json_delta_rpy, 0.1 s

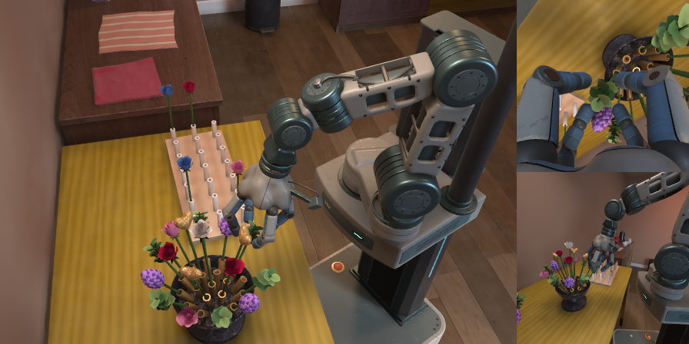R 410 18 1013, 26 -4 -96, 91 -31 26, 47, tips 0 -34 158, 34 0 158, 0 33 158, -32 0 157. Base. Camera 771 571 1847, -39 -58 -71, -83 56 0

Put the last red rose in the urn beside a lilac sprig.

{"arm": {"position": {"x": -3.7, "y": -4.0, "z": 11.3}, "grip": 0.39, "thumb": {"thumb_x": 0.0, "thumb_y": 0.0, "thumb_z": 0.9}}}
